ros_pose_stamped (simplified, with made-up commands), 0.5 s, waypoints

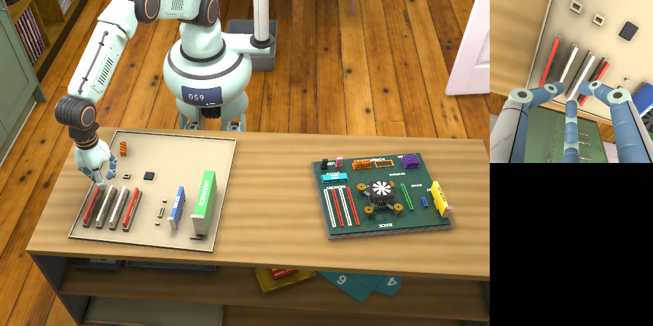R 609 -195 129, 0 1 -100, 15 99 1, 24, tips 0 -20 146, 17 10 146, -17 10 147. Base. Camera 1472 325 1176, -67 -9 -74, -9 100 -4
pose: {position: {x: 0.6090, y: -0.1952, z: 0.1294}, orientation: {x: -0.073, y: -0.997, z: -0.003, w: 0.001}}
gripper: {position: 0.0241}
thumb: {thumb_x: 0.0000, thumb_y: -0.0204, thumb_z: 0.1465}
index: {index_x: 0.0171, index_y: 0.0101, index_z: 0.1465}
middle: {middle_x: -0.0172, middle_y: 0.0098, middle_z: 0.1466}
base: {forward: 0.0000, left: 0.0000, turn_left: 0.000}

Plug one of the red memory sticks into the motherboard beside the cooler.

pose: {position: {x: 0.6213, y: -0.2426, z: 0.0747}, orientation: {x: -0.032, y: -0.999, z: 0.001, w: -0.001}}
gripper: {position: 0.0242}
thumb: {thumb_x: 0.0000, thumb_y: -0.0200, thumb_z: 0.1467}
index: {index_x: 0.0173, index_y: 0.0103, index_z: 0.1467}
middle: {middle_x: -0.0170, middle_y: 0.0098, middle_z: 0.1468}
base: {forward: 0.0000, left: 0.0002, turn_left: 0.000}
